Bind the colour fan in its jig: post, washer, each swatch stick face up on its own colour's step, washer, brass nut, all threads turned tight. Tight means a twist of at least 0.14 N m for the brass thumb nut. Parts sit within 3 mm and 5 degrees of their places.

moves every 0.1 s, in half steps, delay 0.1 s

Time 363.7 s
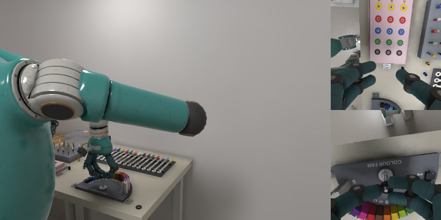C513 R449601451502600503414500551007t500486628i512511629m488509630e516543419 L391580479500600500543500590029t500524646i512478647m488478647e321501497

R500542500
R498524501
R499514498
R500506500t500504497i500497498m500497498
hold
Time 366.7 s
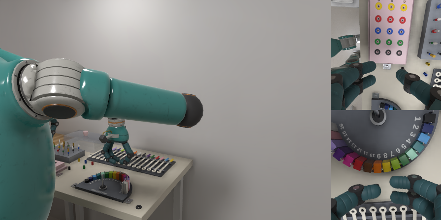C513 R460599477501600500411501546011t500485629i512513630m488513630e514538426 L391580479500600500543500590029t500524646i512478647m488478647e321501497

R545504608499496498500t500503499i500497499m500497499
R536514592499496498500t500499500i500500501m500500501
R528524568t500501500i500499500m500499500
R516534538502498499500t500500501i500500501m500501501
R507538514
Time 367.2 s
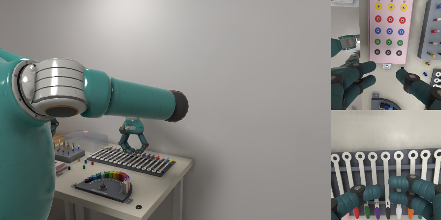C513 R470602503501600498409502542007t500487629i512511630m488511631e505538438 L391580479500600500543500590029t500524646i512478647m488478647e321501497

R502526503
hold
hold
hold
R498506497501502502500
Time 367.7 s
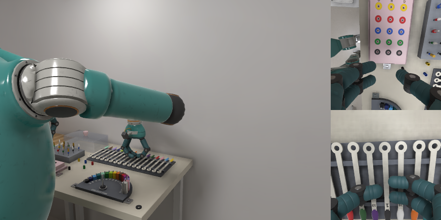C513 R471607505502600499409502542007t500487629i512511631m488511631e504541439 L391580479500600500543500590029t500524646i512478647m488478647e321501497

R495514496502504503500
R498516497
R499514498
R500510500
hold
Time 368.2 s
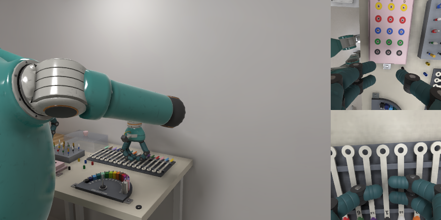C513 R470610504500600500410500544007t500487629i512511631m488511631e504543438 L391580479500600500543500590029t500524646i512478647m488478647e321501497

Ri500501500
hold
Rm500501500
Rt500505500i500495500m500495500
hold
